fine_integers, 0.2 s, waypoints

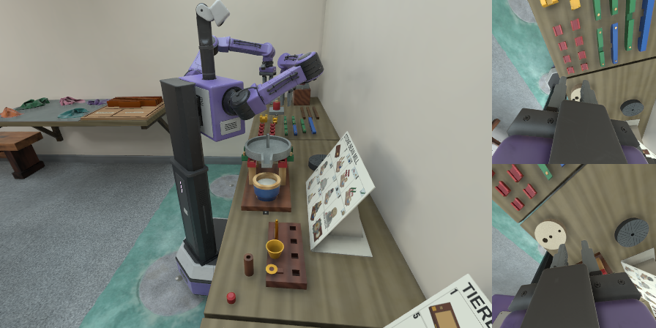R 461 -102 1046, 0 0 -100, 39 -92 0, 29. L 557 158 1081, 0 0 -100, 37 -93 0, 30. Base. Camera -530 -1104 1434, 51 72 -47, 80 -59 -4
46073,-10222,104598,30771,6189,18,2915,55651,15845,108078,-30862,-5845,60,2988,0,0,0

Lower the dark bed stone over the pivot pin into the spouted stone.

45932,-10437,104646,30783,6074,109,2914,55538,15653,108189,-30847,-5844,30,2988,-49,4,-388
